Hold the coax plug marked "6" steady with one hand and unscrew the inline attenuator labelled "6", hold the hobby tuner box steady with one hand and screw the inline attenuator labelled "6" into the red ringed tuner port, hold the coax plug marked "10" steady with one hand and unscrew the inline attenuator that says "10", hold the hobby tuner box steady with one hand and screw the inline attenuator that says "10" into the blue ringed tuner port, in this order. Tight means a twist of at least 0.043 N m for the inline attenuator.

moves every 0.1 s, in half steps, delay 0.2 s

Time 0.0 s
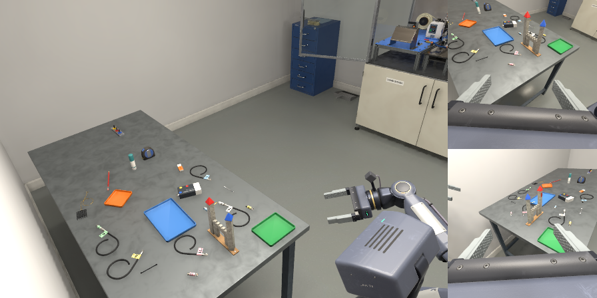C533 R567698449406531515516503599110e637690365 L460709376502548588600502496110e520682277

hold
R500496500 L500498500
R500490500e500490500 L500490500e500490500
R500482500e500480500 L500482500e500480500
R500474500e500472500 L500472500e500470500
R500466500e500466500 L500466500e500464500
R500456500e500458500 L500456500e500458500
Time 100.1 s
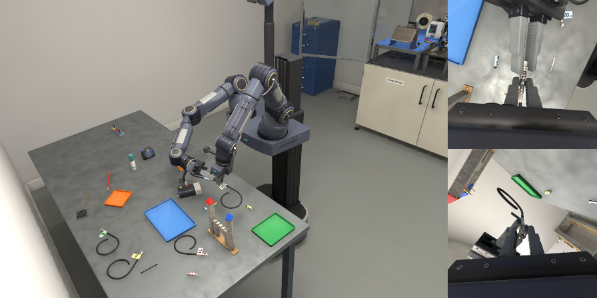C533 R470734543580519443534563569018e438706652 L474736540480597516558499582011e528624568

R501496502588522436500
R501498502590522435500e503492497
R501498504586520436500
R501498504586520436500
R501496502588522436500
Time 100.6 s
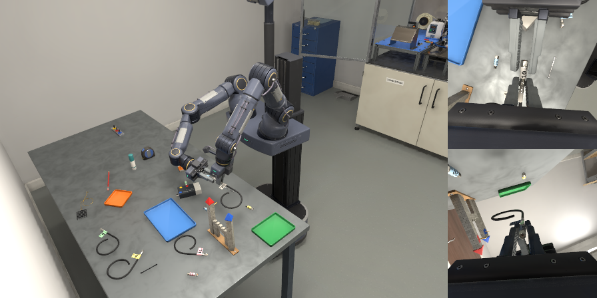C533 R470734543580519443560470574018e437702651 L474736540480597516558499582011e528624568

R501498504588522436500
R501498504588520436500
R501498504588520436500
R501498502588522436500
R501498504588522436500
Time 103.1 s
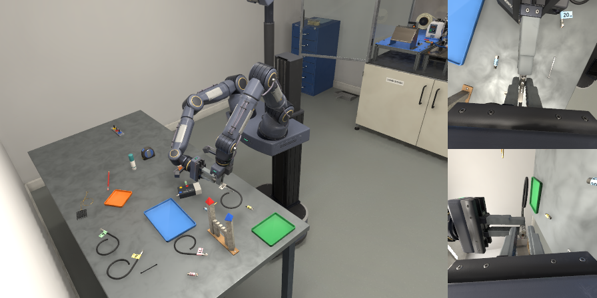C533 R470734543580519443481598507018e443686643 L474736540480597516558499581011e528624568

R501498502
hold
hold
hold
R501498504464492525500
R501498504427482551500
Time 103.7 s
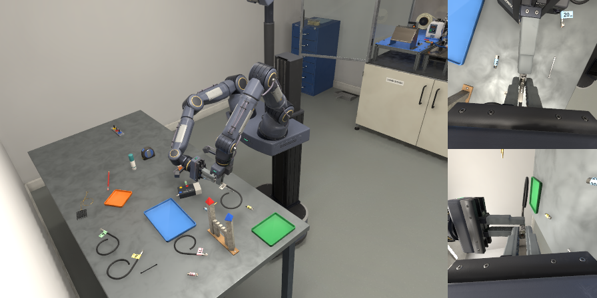C533 R470734543580520443481598507011e443686643 L474736540480597516558499582011e528624568

R501498502414478562500
R501498502415478561500e492520507 Le496502499
R501498504415480561500
R501498504414478562500
R501498504414478562500
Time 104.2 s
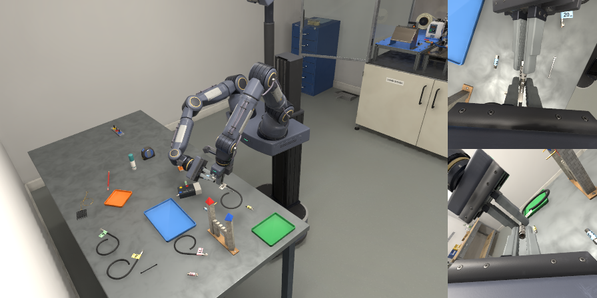C533 R470734543580520444445562444011e442689644 L474736539480597516558499582011e528624568

R501498502412478563500
R501498504414478562500
R501498504414478562500
R501498504414478562500
R501498502415478561500
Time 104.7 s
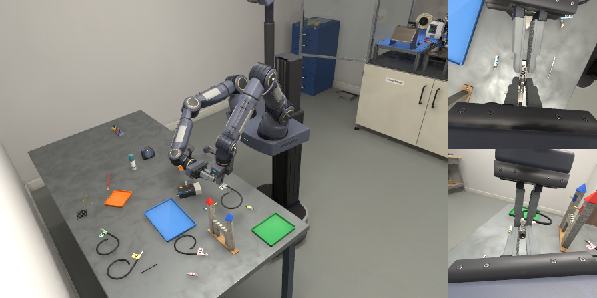C533 R470734543580520444451468419011e440692647 L474736540480597516558499581011e528624568

R501498502415478561500
R501498504415478561500
R501498504415480561500
R501498504414478562500
R501498504412478563500
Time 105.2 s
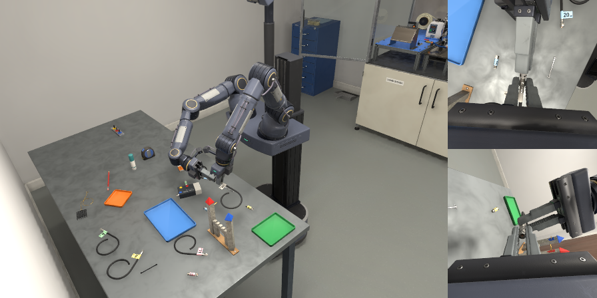C533 R470734543580520444503405470011e439695648 L474736540480597516558499582011e528624568

R501498502414478562500
R501498502414478562500
R501498502412478564500
R501498504414480562500
R501498504414480562500
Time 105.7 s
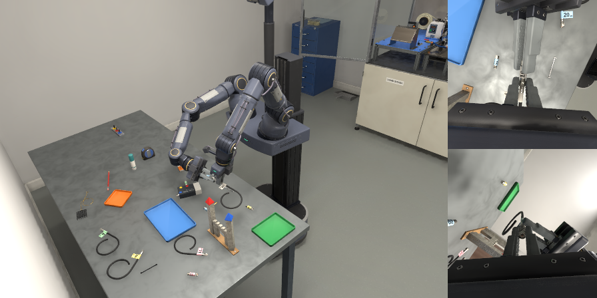C533 R470734543580520444552431550011e438699649 L474736539480597516558499582011e528624568

R501498504414478562500
R501498502414478562500
R501498502414480562500e502524506
R501498504414480562500
R501498504414480562500
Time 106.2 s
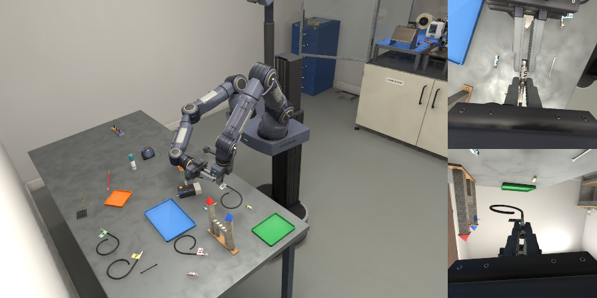C533 R470734543580520443553522582011e438703651 L474736540480597516558499582011e528624568

R501498502419480558510
R501498502447486537508
R501498502480496515500
hold
hold
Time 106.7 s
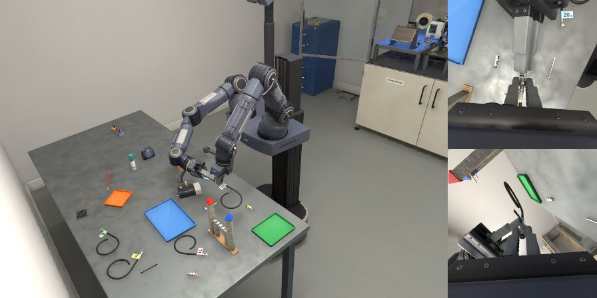C533 R470734543580520443517583553011e438707652 L474736539480597516558499582011e527624568

hold
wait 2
R501498504537508472500
R501496504572518445500
R501496502586522436500
R501498502586522436500
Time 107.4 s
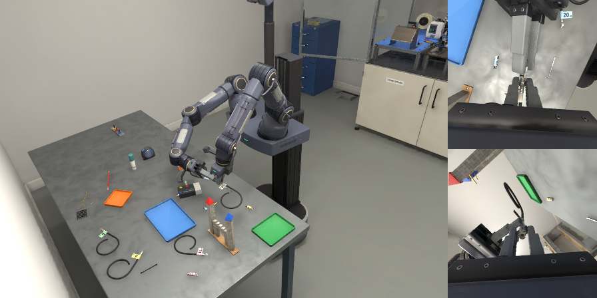C533 R470734543580520443524576560019e438707652 L474736540480597516558499581011e528624568

R501498504590522435500
R501498504590522435500
R501496504586522436500
R501498504586522436500
R501498504586522436500e501492496
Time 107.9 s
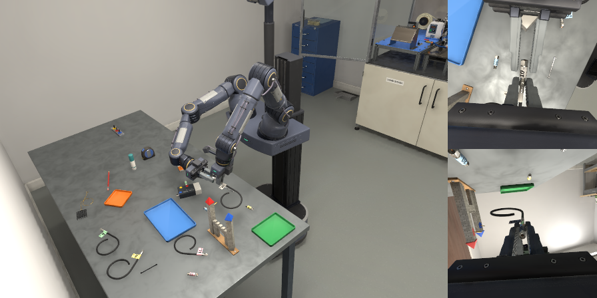C533 R470734543580520443559495581019e437702651 L474736540480597516558499581011e528624568

R501498502588522436500
R501498502588522436500
R501498504588522436500
R501498504588522436500
R501498504586522436500
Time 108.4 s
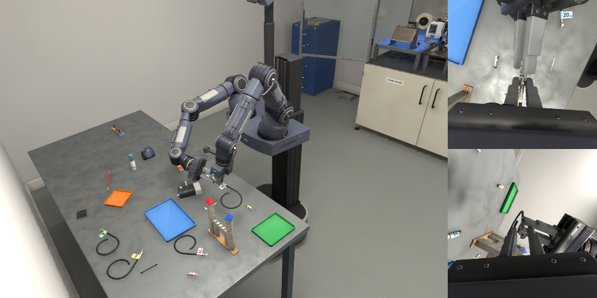C533 R470734543579520442538410520019e437698650 L474736540480597516558499581011e528624568

R501498504586522436500
R501498504586522436500
R501496502586522436500
R501498502588522436500
R501498504588522436500
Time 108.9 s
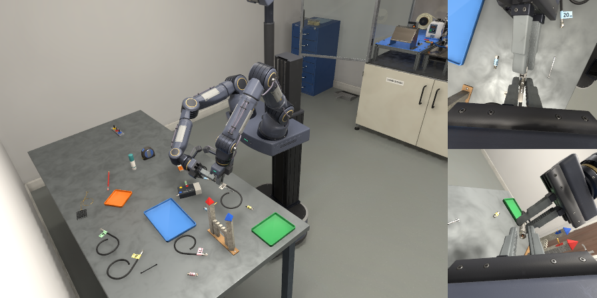C533 R470734543579521443478422442019e438693648 L474736540480597516558499581011e528624568

R501498504590522435500
R501498504588522436500
R501498502586522436500
R501498502588524436500
R501498504586522436500
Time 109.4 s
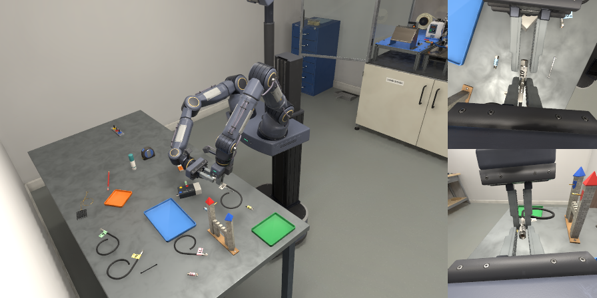C533 R470734543580521444442501418019e440689646 L474736540480597516558499581011e528624568

R501498504588522436500
R501498502581522440500
R501496502553514463500
R501498504
hold
